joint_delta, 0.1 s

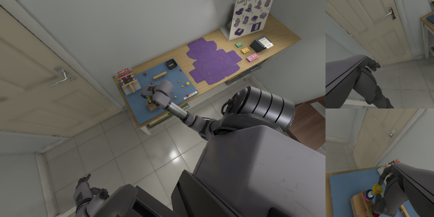R joints -8 3 117 6 -72 -5, 428 -268 975, 0 0 -100, 99 12 0, 12, tips 15 26 108, 22 63 109, 5 44 68, -11 41 61, -27 39 55. L joints -14 6 128 4 -77 4, 390 290 1015, 0 0 -100, -100 0 0, 96, tips 15 12 123, 26 -105 124, 5 -106 125, -16 -106 122, -40 -102 103. Torso joints 626. Base. Camera 187 -45 1710, 16 -27 -95, -86 -51 0

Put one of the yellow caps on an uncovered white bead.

R497496489497513497496t500502499i500497499m500500500r500500501l500499501 L500501500501500500500 B500500500
